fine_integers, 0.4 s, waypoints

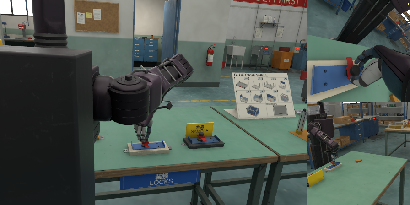R 469 -188 60, 0 0 -100, -90 44 0, 32, tips 13 17 104, 20 61 105, 6 62 105, -8 34 56, -18 33 50. Base. Camera -447 -227 504, 95 1 -30, 3 -100 5
46883,-18770,6001,16573,-26661,26,3204,1282,1673,10446,2039,6115,10549,574,6159,10493,-802,3400,5588,-1810,3311,4978,0,0,0

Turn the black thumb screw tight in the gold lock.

46907,-18847,5935,15216,-27494,69,618,1285,2491,10413,1991,5388,10551,532,5409,10482,-804,3410,5593,-1766,3297,4929,4,3,-1
